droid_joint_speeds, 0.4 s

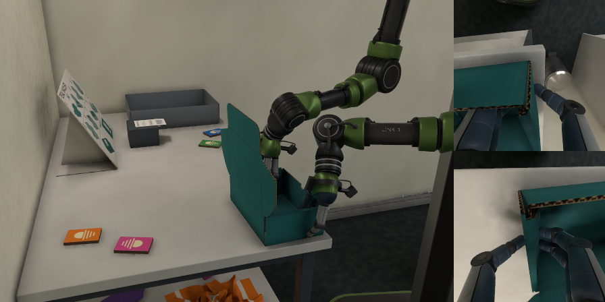R joints -28 5 82 -34 -82 -68, 503 -49 837, 21 20 -96, -27 95 14, 16, tips 0 -13 142, 12 21 145, -12 19 145. L joints -24 -9 93 -42 -91 -57, 419 167 822, 25 1 -97, -3 100 0, 3, tips 0 14 144, 12 -9 145, -12 -4 143. Torso joints 748. Base. Camera 681 1014 1375, -7 -92 -38, -100 8 0

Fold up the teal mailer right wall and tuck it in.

[0.13, -0.06, 0.20, 0.24, 0.05, -0.22, 0.99, 0.000, 0.000, 0.000, 0.000, 0.000, 0.000, 0.000, 0.000, 0.000, 0.00, -0.01, 0.00, 0.00, 0.01, 0.00, 1.00, 0.000, 0.000, 0.000, 0.000, 0.000, 0.000, 0.000, 0.000, 0.000, 0.001, 0.000, 0.000, 0.000]
